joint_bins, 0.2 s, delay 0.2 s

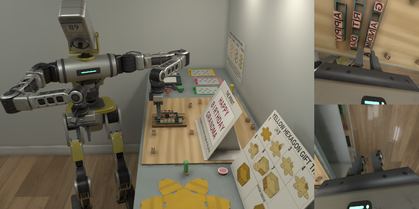R joints 85 27 -80 97 -93 98 78, 445 -79 105, 0 0 -100, -15 -99 0, 28. L joints 98 86 -98 137 -90 89 122, 289 310 82, 0 1 -100, 95 -32 0, 19. Torso joints 359. Base. Camera 1612 -113 790, -86 27 -43, 31 95 -3

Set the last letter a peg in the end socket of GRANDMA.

128 128 128 128 128 128 128 66 128 128 128 128 128 128 128 33 128 128 128 128
